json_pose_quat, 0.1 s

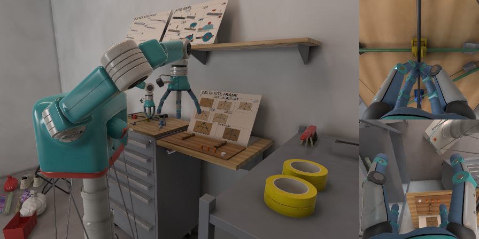R 394 -142 269, 0 0 -100, 0 100 0, 126, tips 0 -73 123, 72 0 123, 0 72 123, -72 0 123. L 163 664 62, 0 0 -100, -8 100 0, 0, tips 0 6 124, 8 0 124, 0 -6 123, -8 0 124. Base. Camera 410 -944 431, -2 97 -24, 100 2 0
{"right": {"position": [0.394, -0.142, 0.269], "rotation": [0.001, 0.000, -1.000, 0.000], "gripper": 0.126, "thumb": [0.000, -0.073, 0.123], "index": [0.072, 0.000, 0.123], "middle": [0.000, 0.072, 0.123], "ring": [-0.072, 0.000, 0.123]}, "left": {"position": [0.163, 0.664, 0.062], "rotation": [0.000, 0.039, -0.999, -0.002], "gripper": 0.000, "thumb": [0.000, 0.006, 0.124], "index": [0.008, 0.000, 0.124], "middle": [0.000, -0.006, 0.123], "ring": [-0.008, 0.000, 0.124]}, "base": [0.000, 0.000, 0.000]}

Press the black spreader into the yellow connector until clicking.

{"right": {"position": [0.394, -0.141, 0.270]}, "left": {"position": [0.164, 0.665, 0.064], "rotation": [0.001, 0.038, -0.999, -0.001], "thumb": [0.000, -0.004, 0.119], "index": [-0.004, 0.000, 0.118], "middle": [0.000, 0.003, 0.118], "ring": [0.005, 0.000, 0.118]}}
